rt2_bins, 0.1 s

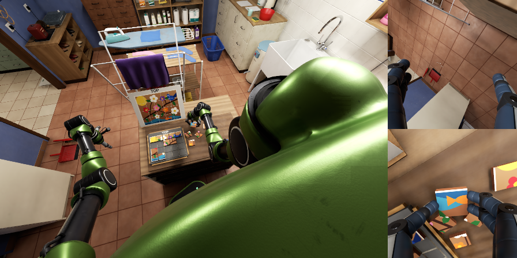R 527 -364 69, -1 -1 -100, -72 -70 1, 43, tips 0 -30 145, 12 30 146, -12 30 146. L 727 220 214, 48 0 -88, -88 0 -48, 126, tips 0 75 145, 12 -74 147, -12 -74 147. Base. Head -37 61. Camera 87 -40 987, 38 -29 -88, -60 -80 0

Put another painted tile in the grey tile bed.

0 124 137 128 126 129 160 198 128 128 128 128 128 128 128 128 128 128 128 128 128 128 128 0 128 128 128 128 128 128 128 128 128 128 128 128 128 128
